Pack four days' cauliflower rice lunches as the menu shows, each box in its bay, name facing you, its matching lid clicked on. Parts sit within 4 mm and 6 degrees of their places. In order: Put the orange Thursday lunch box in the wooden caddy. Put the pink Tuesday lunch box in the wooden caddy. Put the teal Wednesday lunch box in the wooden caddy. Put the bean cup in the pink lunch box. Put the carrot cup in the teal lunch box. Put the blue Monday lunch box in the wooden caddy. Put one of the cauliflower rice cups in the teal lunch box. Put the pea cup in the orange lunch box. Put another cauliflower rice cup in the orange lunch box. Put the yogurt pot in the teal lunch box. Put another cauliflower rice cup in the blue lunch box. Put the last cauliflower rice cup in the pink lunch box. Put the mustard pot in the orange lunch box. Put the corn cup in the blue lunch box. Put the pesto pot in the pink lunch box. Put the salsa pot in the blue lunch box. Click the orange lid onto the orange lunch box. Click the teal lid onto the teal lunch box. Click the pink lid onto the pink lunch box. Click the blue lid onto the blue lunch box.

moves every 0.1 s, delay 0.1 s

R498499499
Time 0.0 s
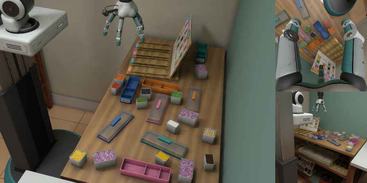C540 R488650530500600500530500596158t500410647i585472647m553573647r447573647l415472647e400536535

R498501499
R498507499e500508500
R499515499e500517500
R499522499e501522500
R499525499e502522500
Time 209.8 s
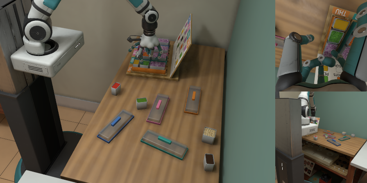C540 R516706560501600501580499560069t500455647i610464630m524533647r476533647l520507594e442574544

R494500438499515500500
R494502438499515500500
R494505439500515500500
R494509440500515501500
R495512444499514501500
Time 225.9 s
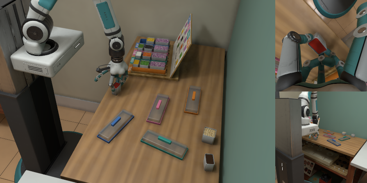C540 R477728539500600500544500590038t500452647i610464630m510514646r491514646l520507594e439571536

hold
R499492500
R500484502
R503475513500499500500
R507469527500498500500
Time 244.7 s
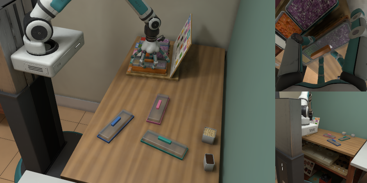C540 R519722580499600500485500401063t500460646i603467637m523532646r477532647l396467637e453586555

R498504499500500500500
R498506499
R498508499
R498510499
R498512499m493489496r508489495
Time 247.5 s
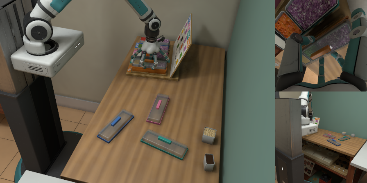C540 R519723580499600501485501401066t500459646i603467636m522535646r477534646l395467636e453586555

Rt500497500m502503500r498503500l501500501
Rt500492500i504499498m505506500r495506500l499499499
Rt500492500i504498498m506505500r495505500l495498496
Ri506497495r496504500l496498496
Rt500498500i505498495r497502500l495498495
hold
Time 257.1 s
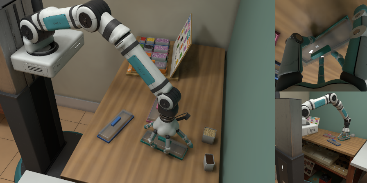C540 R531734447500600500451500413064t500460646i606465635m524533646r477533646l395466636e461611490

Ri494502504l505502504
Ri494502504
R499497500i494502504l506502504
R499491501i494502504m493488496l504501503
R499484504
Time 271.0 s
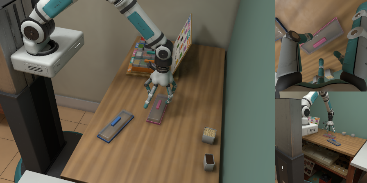C540 R530719503500600500595500469085t500450646i611464631m530541646r470541646l387463629e457587519

R499505499500500500500
hold
hold
R499506500
R499515500500499499500
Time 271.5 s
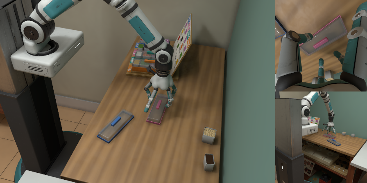C540 R530722503500600500595500469085t500450646i611464631m530541646r470541646l387463629e458589518

R499522500
R499523500
R499519500501500500500
R499513500
R499506499
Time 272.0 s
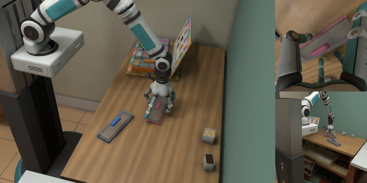C540 R530733503500600500595500470085t500450646i611464631m530541646r470541646l387463629e463595517

hold
hold
Rt500501500i502500498m499499500r501499500
Rt500504500m497496500r503496500
Rt500508500m495493500r505493500
Rt500510500i502499498m494491500r506491500
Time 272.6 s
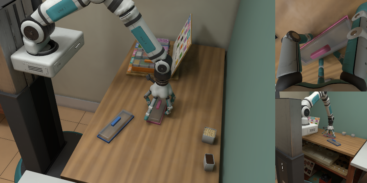C540 R530734503500600500595500470077t500454646i610464632m528538647r472538647l387463629e463595517

Rt500511500m493491500r507491500
Rt500503499i502499498m498497499r502497499l501500501
Rt500507498i499500501m496495498r504495498l503501503
Rt500513495i496501504m493490496r506491496l506502505
Rt500514495i493502506m493490496l507502506
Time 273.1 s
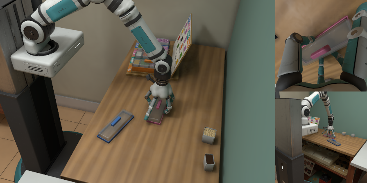C540 R530734503500600500595500470064t500460646i610464632m524533646r477533646l390464632e463595517

Rt500515495i493502506m492488496r507489496l506502505
Ri494502505l506502505
Ri495502504l506502505
Rm493488496l506502505
R499498500l505501503
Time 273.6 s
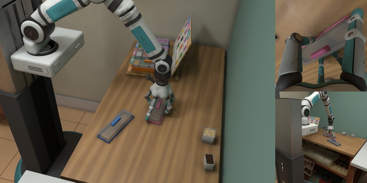C540 R530734503500600500595500470064t500460646i604466637m523533646r477533646l396466637e463595517

R499492500
R498484503500501500500
R497474514500505500500i496501503r507488496l506502504
R496468527500509501500
R496468540501513501500
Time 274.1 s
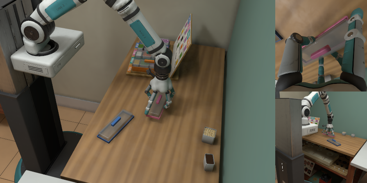C540 R529724509500600500593500463064t500460646i603467638m523533646r477533646l396467637e458589521

R495473549501516501500m494487495l506502504
R495477553501518501500
R495480554502518501500
R495483554502518501500
R495485555502519501500
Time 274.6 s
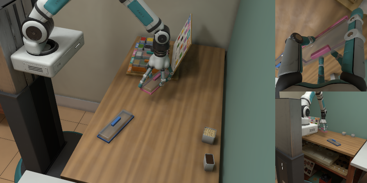C540 R527712538499600502576502435064t500460646i603466637m523533646r477533646l397467637e452581534

R495487556503519501500
R496489555503519501500
R497488555503519501500
R497487555503519501500
R497487555503519501500
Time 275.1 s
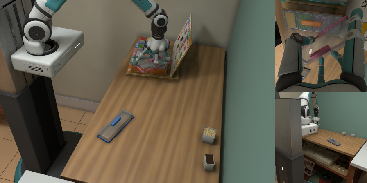C540 R526706569498600507548507413064t500460646i603466637m523533646r477533646l397467637e449580546

R498488555503519500500
R498490555503519500500r505488496l507502504
R498493555503520500500
R498497556503520500500m494486495
R498501555503519499500
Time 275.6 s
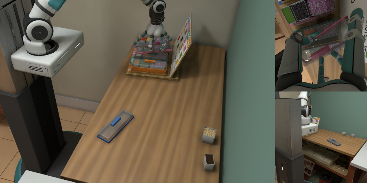C540 R525702600501599511513511401064t500460646i603466637m523533646r477533646l397467637e448582558

R498507551502518499500
R497511545502516499500
R498514535502512499500
R498516524501508499500
R498515512501505500500
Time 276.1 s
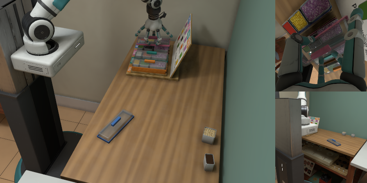C540 R525709622505599512488513402064t500460646i603466637m523533646r477533646l397467637e450589569

R499510504
R499504500
hold
Rm495486495
R499499499
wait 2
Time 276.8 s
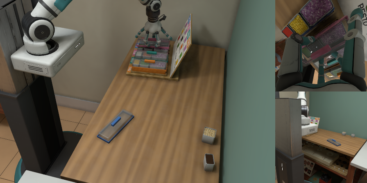C540 R525713623505599513486514402064t500460646i603466637m524533646r477533646l397467637e451591570

hold
R498500499r504487496
R498502499
R499504499500500499500
R499504498
R499504499
R499504499
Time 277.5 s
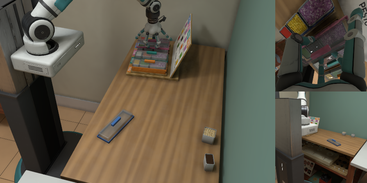C540 R525715623506599513486514402064t500460646i603466637m524533646r477532646l397467637e451592570

R499504499
R499504499
R501503499m496485495
R502501500
R500500501
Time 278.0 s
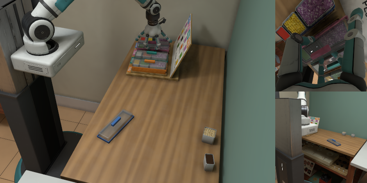C540 R526717623506599513486514402064t500460646i603466637m524532646r477532646l397467637e453594571

R499501503499501500500
R499502503496501501500
R499503501494500501500
R497502498t500515495r503487496
R495501497499500500500
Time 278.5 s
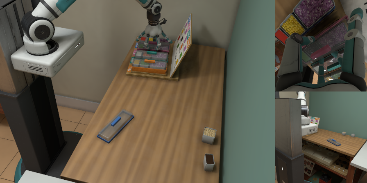C540 R526719624505600507485508401064t500460646i603466637m524532646r477532646l397467637e453597573

R497501497
R499503499
R502502501
R503500502499500501500
R501500502497500501500
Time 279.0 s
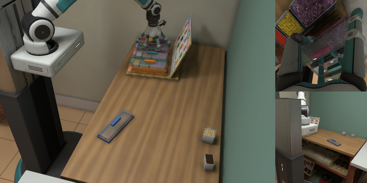C540 R526721624505600507485507401064t500460646i603466637m524532646r477532646l397467637e454598574

R499501501496500502500
R499501500496500502500
R499501499497500502500
R497500499
R496500498m497485495r502487497
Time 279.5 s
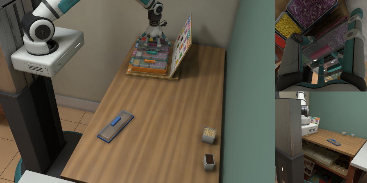C540 R526722624501600500485500401064t500460646i603466637m524532646r477532646l397467637e455602576

R497502498
R498504499
R498506499
R498508499
R498511499
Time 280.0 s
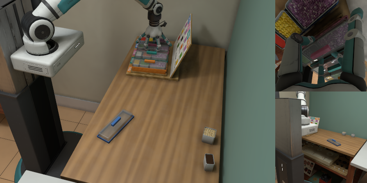C540 R526722624501600500485501401064t500460646i603466637m524532646r477532646l397467637e455602576

R498513499
R498514499m492489496r508489496
R498516499
R498518498
R500499499500500500500
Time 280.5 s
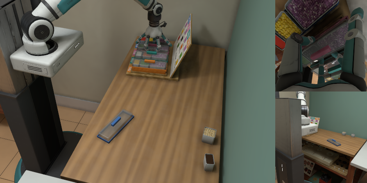C540 R526723624502600501485501401064t500461645i604466637m523534646r478533646l396467636e456603576

R500499499l507501504
hold
hold
hold
hold
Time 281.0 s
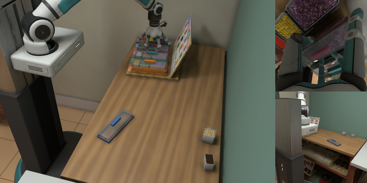C540 R526723624501600501485502401063t500461645i604467637m522534646r478533646l397467636e455602576

R499499499500500500500
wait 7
Rt500512496i499500501m495489497r505489497l505501503
Rt500505499m498495499r502496499l502500501
Rt500499500i499500500m500501500r500501500l500500501
Ri499500500l500500501
Rm501501500r499501500l501500501
Rt500499500i501500499m501501500r499501500l499500499
Rt500498500m502502500r498502500
Rt500494500i505498496m504504500r496505500
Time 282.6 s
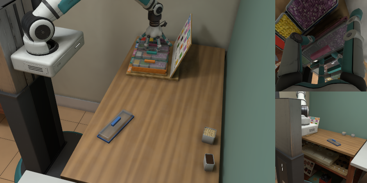C540 R526723624502600501485502401068t500458646i603467638m523535646r477535646l394467635e455602576

Rt500492500m505505500r495505500l497498497
Ri509497492m505504500r494506500l495497496
Ri505498495m504503500r494505500l495497496
Rt500499501m504503501r495505501l496498497
Ri504499496r495504501
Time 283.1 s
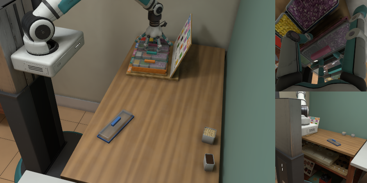C540 R526723624501600501485501401083t500450647i606465635m530540647r471539647l388463630e455602576

Ri504499496r496504501l499500499
R498498499r497504500
R498494498m501502500
R499487497l498499498
R497476492500499500500m499500500r500502500
R494467484500497500500r502499500
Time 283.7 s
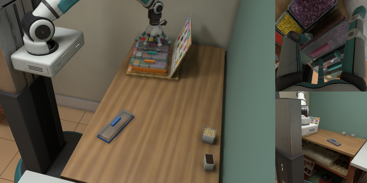C540 R526718623501600501486501401087t500450647i606466635m531542647r468543647l388464630e454598574

R489467468500493500500r502498500l499500499
R484474452500489500500r502498500
R481483443500487500500
R480489440499487500500r501499500
R480494440499487501500
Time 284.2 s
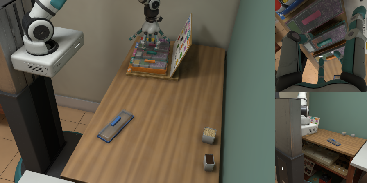C540 R518706598502600501505501400085t500450647i606466635m530541647r470541647l387463629e445580560

R481496440499487501500
R481498439499487500500
R480500439499487500500
R480501439499487501500
R481501439499487501500
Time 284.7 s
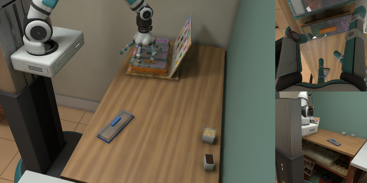C540 R508705565501600501529501404085t500450647i606466635m530541647r470541647l387463629e437571545

R480501439499487500500
R480501439499487500500
R480500439499487500500
R481501439499487500500
R481502439499487501500
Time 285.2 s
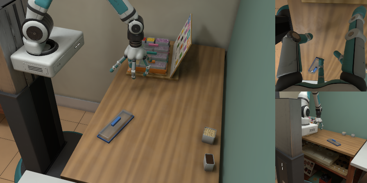C540 R497706532501600501552501415085t500450647i606466635m530541647r470541647l387463629e431566532

R481502439499487501500
R481503439499487500500
R480505439499487500500
R481507439498487500500
R481508440498487500500
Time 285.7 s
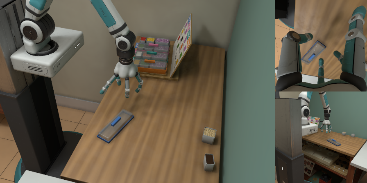C540 R487709499500600500571500430085t500450647i606466635m530541647r470541647l387463629e428566520

R482511443499488500500
R484514448499489500500
R488517459499491500500
R491518471499494500500
R495516483499497500500
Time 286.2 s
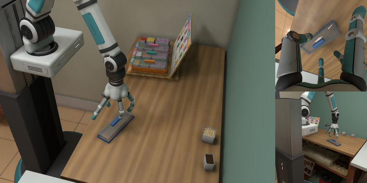C540 R480717475500600500583500444085t500450647i606466635m530541647r470541647l387463629e431571507

R498513492
R498507498
R499502499
hold
hold
hold
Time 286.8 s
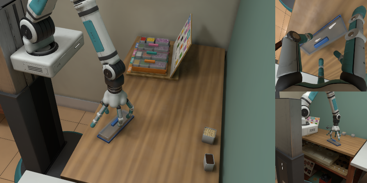C540 R479721473500600499583500445085t500450647i606466635m530541647r470541647l387463629e433573504

hold
hold
R499500501
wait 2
R499499500500499500500
hold
R500502500
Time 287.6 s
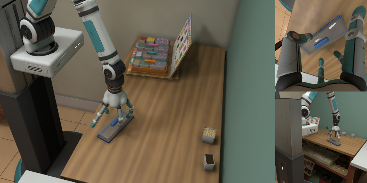C540 R479721473500600499584500446085t500450647i606466635m530541647r470541647l387463629e433573504

R500509500
R500517500501500500500
R500523500
R500523500
R499518501500499500500
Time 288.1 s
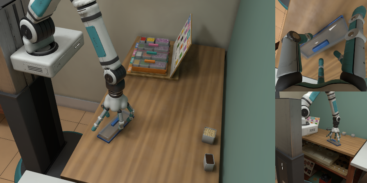C540 R480729473500600500584500445085t500450647i606466635m530541647r470541647l387463629e439579500

R498511501
R498505500
hold
hold
Rt500501500i506498494m499499500r501499500
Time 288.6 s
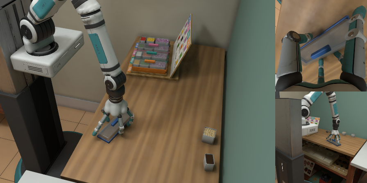C540 R480734473500600500584500446084t500450647i606466635m530541647r470541647l387463629e441581499

Rt500505500m497496500r503496500
Rt500508500m495493500r505494500
Rt500511500m494491500r506491500
Rt500506500i505498495m493491500r507491500
Rt500506500m496495500r503496500
Rt500504499m498497499r501499499
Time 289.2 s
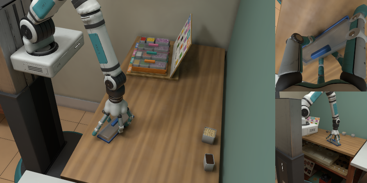C540 R480734473500600500584500446065t500459648i609465633m524533648r476533647l387463629e441580499

Rt500511496i502499498m496494497r503495497l503501503
Rt500516494i499500501m493489495r507490496l506502505
Rt500517494i496501503m492487495r508488496
Ri495502504m492486495r508487496l506502505
Ri495502504r507487496l506502505
Ri494502504l506502505
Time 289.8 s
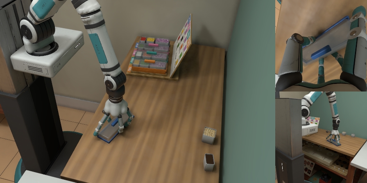C540 R480734473500600500584500446064t500461646i605466636m523533647r477533646l394466635e441581499

Ri494502504m493486495l506502504
Ri494502504l506502504
hold
R500494500i494502504l507502504
R500487502500501500500
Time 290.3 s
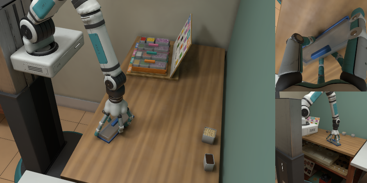C540 R480733473500600500584500446064t500461646i604467637m523533647r477533646l397467638e441580499

R502478512500503500500
R506472525500504500500
R510471539501507500500
R513474549501509501500
R515479554501510501500
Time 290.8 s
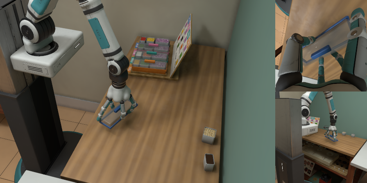C540 R484720489499600501578501438064t500461646i604467637m523533647r477533646l398467638e435571512

R515482556501511501500
R515485557502511500500
R516486557502511500500m494485495r506486495
R516488557502511501500
R516490558502511500500
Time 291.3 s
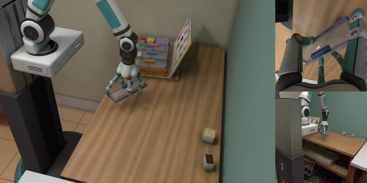C540 R493712520498600502564503423064t500461647i604467637m523533647r477533646l398467638e434568527

R515491558503511500500
R516491557503511500500
R516492557503511500500
R516493558503511500500
R516493558503511500500
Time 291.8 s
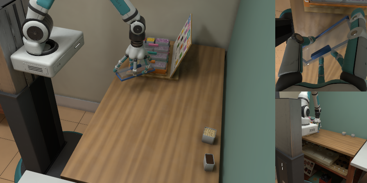C540 R502708551498600506546506412064t500461647i604467637m523533647r477533646l398467638e436569539

R516492557503512500500
R515492557502511500500
R516491557502511500500m495485495r505486496
R516491557503511500500
R516491557503511500500
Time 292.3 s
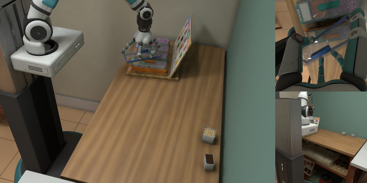C540 R511704583499600509526509404064t500461647i604467637m523533647r477533646l398467638e440574551

R515492557503511500500
R515494557502511499500
R515496557502511499500
R515498558502511499500
R515501557502511499500
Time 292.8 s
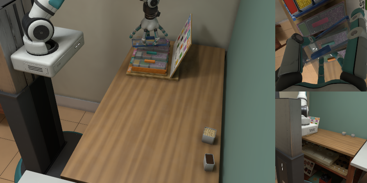C540 R520702615502599512506511401064t500461647i604467637m523533647r477533646l398467638e445583564

R515504557502511499500
R514507552502510499500m496484495r504485496
R512510546502509499500
R508514535502507499500
R505516524501505499500
